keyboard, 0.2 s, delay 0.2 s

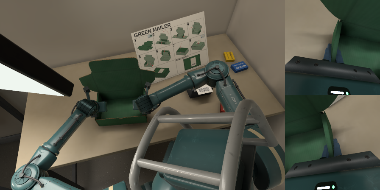R -38 815 514, -2 85 53, 100 0 5, 9. L -274 815 507, -2 84 54, 100 0 4, 9. Base. Camera 857, -5 82 57, 100 7 0

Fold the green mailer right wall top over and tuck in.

R> x2 L> s1 x3 B -7 12 -5.1
